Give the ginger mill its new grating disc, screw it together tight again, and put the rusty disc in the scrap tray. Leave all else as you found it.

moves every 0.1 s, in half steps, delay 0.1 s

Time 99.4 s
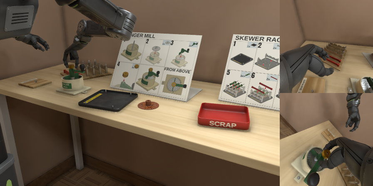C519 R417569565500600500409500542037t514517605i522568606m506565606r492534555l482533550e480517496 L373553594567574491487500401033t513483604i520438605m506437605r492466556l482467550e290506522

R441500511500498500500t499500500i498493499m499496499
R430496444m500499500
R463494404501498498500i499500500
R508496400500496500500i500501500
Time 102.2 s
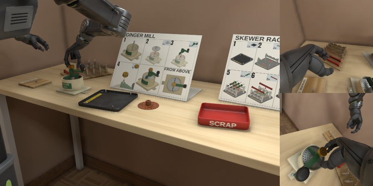C519 R415570568500600499405500531033t513517604i520564605m505563605r492534555l482533550e475515500 L373554594566574491486500401033t513483604i520438605m506437605r492466556l482467550e290506522

R442498438503498500500i500498500m500499500e516502489
R470494394
R521494407
R557496448499496502500t516504502
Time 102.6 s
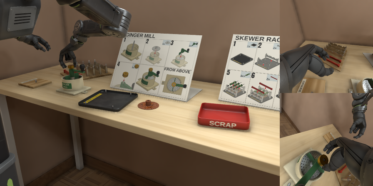C519 R410570559500600500404500530037t506512604i520562605m505561605r492534555l482533550e480516497 L374554595566574491486500401033t513483604i520438605m506437605r492466556l482467550e289506522

R569498525t509506500
R551502585t502502500
R506502598498498499500t499500500
R466502574m497488498
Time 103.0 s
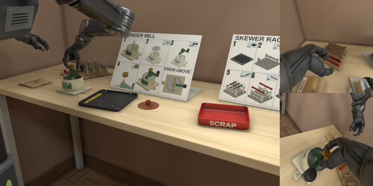C519 R417569565500600500404500527037t514517604i523569606m506566606r492534555l482533550e478515499 L373553593567574491486500401033t513483604i520438605m506437605r492466556l482467550e290506522

R439502504500498500500i497492500e466498522
R439498435i499498500m500499500
R478496397503496500500m500501500
R523496401
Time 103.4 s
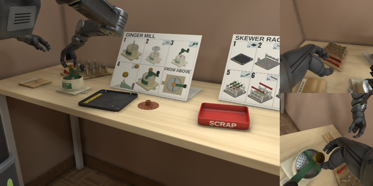C519 R410570565500600500404500527034t503514604i520561605m505561605r492534555l482533550e474515501 L374554595566574491486500401033t513483604i520438605m506437605r492466556l482467550e290506522

R556496457t516505501
R571498529500498500500t508505500
R544502584t502502500
R504502604500498500500t499500500
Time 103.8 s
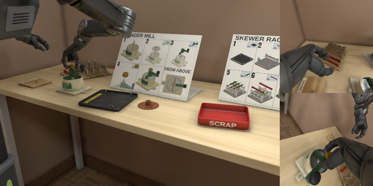C519 R416569560500600500403500524038t514517604i521563606m507572606r492534555l482533550e480515497 L373553593566574491486501401033t513483604i520438605m506437605r492466556l482467550e290506522

R462502566500498500500m498488498
R440502509i497493499e462496526
R462498464m500499500
R503494447
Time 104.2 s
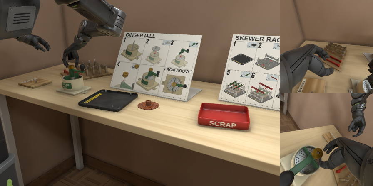C519 R411571568500600499403500523032t513517604i520562605m505561605r492534555l482533550e472515502 L374554595566574491486500401033t513483604i520438605m506437605r492466556l482467550e290506522

R524494458
Rt506501500
Rt504502500i501501500
Rt501501500
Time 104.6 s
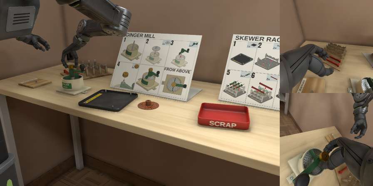C519 R413570562500600500403500523032t512516604i519561605m505561605r492534555l482533550e478515499 L374553594566574491486500401033t513483604i520438605m506437605r492466556l482467550e289506522

hold
hold
Rt500502500i500498500m500498500
R500496493t500508500i500493500m500492500
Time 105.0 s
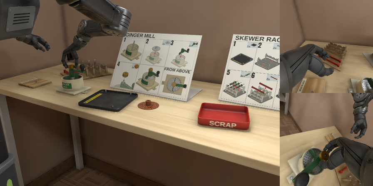C519 R413570563500600500403500523032t513517604i520562605m505561605r492534555l482533550e478515499 L373554595566574491486500401033t513483604i520438605m506437605r492466556l482467550e290506522

Rt500511500i500489500m500489500
Rt500504500i500496500m500497500
Rt501509497i499498499m500497497r500500499l500500499
Rt502521492i498494497m500492495r500500497l500500498
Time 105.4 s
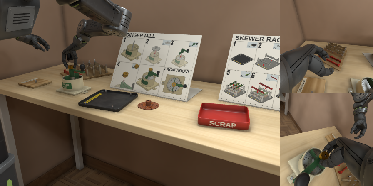C519 R413570562500600500403500523024t513520605i521557606m505557606r492534555l482533550e478515499 L373554594566574491486500401033t513483604i520438605m506437605r492466556l482467550e289506522

Rt503530488i498489496m499487494l501500498
R500498497500502500500t503528489i498488496l501500498
R500496497500516500500t502521493i499490497m500488496r500500498l501501498
R498496499500530500500r500500498
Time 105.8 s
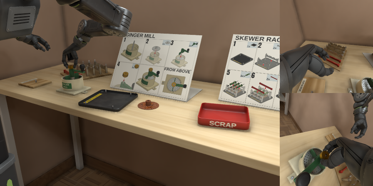C519 R414570562500600500403500524022t512523604i520557605m504557605r492534552l482533548e478515499 L374554594566574491486500401033t513483604i520438605m506437605r492466556l482467550e290506522

R498498499500542500500t503524491i498489497m500487495r500500498l500500498
R500498497500548500500t504521493i498491498m499489496r500500498l500500498
R500498497502550501500t505523492i498491498m499488496r500500498
R500498500502550501500t508526491i498489497m500486495r500500498l500500498
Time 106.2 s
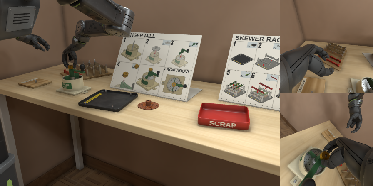C519 R413570562500600500412500547022t508522604i521556605m505558605r492534550l482534545e481515496 L374553594566574491486500401033t513483604i520438605m506437605r492466556l482467550e290506522

R500498500500550500500t510529488i497488496m500484493r500501498
R500498500500550500500t512530488i497487496m499483493l500501498
R500498500500550500500t512530487
R500498500500552500500t513530487r499501499e499510494
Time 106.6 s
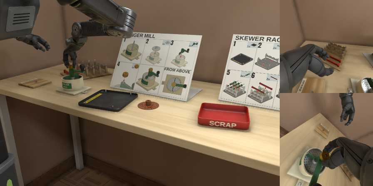C519 R413570562500600499425500566021t507522604i520555605m506557605r492535548l482534543e482516495 L374554594566574491486500401033t513483604i520438605m506437605r492466556l482467550e290506522

R500498500500552500500
R498498499502550501500t515530487
R498498499503536500500
R498498496501522498500t517531486i497486495m500486493
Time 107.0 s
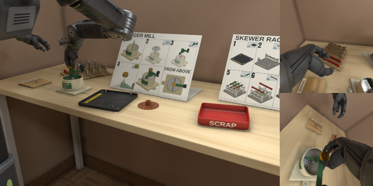C519 R413570563500600500445500583020t506523603i520556605m505555605r491536547l482535543e482518494 L374554594566574491486500401033t513483604i520438605m506437605r492466556l482467550e290506522

hold
hold
R498498499500502500500t518531486
R498498499
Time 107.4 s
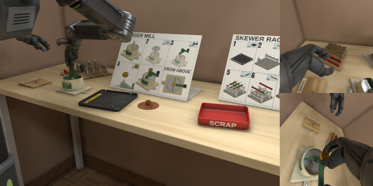C519 R413570562500600500450500587021t510522604i520556605m506556605r491536547l482535543e482519493 L374554594566574491486500401033t513483604i520438605m506437605r492466556l482467550e290506522

Rt511525491i498490497m499489496
Rt503509498i499496499m500496499
Rt498500500i500501500m500501500
Rt499499500i500502500m500501500
Rt500499500i500502500m500502500
Rt500499499i500503500m500503500
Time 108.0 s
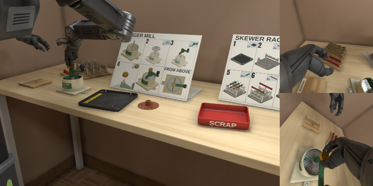C519 R413570563500600500450500587026t510519604i521557605m505558605r491536547l482535543e482519493 L374554594566574491486500401033t513483604i520438605m506437605r492466556l482467550e290506522

Rt501495499i500506500m500506500r500499501l500500501
Rt502495500i499505500m500504500r500498503l501498502
Rt503496500m500503500r500499505l500498504
Rt502500500l500499503
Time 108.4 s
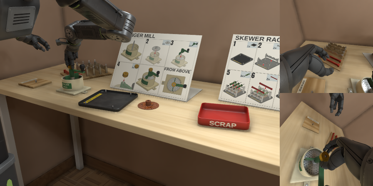C519 R413570563500600500450500587035t511515604i520563605m505563605r491534549l482534544e482519493 L374554594566574491486500401033t513483604i520438605m506437605r492466556l482467550e290506522

Rt501501500r500500503l500500502
Rl501500501
R502498497500498500500r500500502l501500501
R502498497500484500500l500500501
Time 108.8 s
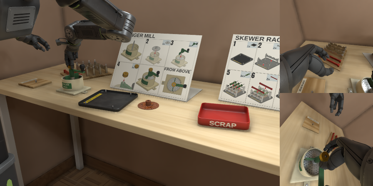C519 R413570563500600500450500587035t512515604i520563605m505563605r491534553l482533547e482519493 L374554594566574491486500401033t513483604i520438605m506437605r492466556l482467550e290506522

R502498497500468500500r500500502l500500501
R502498497500456500500l500500501
R502498497502450501500l500500501
R502498497502450501500r500500501l500500501
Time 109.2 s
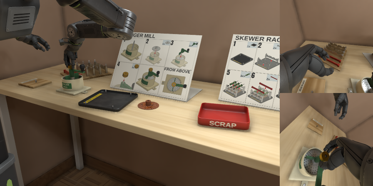C519 R413570562500600500434500575035t512515604i520563605m505563605r491534555l482533549e483516494 L374554594566574491486500401033t513483604i520438605m506437605r492466556l482467550e290506522

R502498497502448501500l501500501
R501498496500448500500l501500501
R501496498500450500500
R500496497500464500500
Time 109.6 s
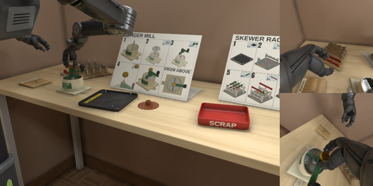C519 R413570562500600500416500554035t512515604i520563605m505563605r491534555l482533550e482514496 L374554594566574491486500401033t513483604i520438605m506437605r492466556l482467550e290506522

hold
hold
R502498497
hold
